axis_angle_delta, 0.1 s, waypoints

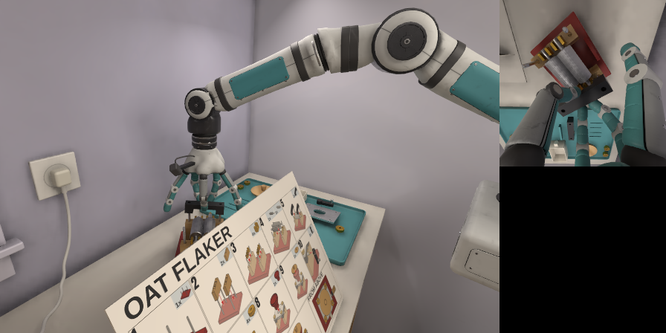R 675 323 913, -2 2 -100, 74 -67 -3, 20, tips 0 -19 147, 90 -29 145, 10 14 146, -11 14 146, -89 -29 145. Base. Camera 166 722 1259, 62 -70 -36, -73 -68 4

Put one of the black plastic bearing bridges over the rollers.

position: 0.0 0.0 -1.4; rotation: -0.37 -0.78 0.50 0.8; gripper: 0.6; thumb: 0.0 1.1 -0.5; index: 0.0 0.0 0.0; middle: -0.1 -0.8 -0.3; ring: 0.1 -0.8 -0.3; little: 0.0 0.0 0.0
base: 0.0 0.0 0.0
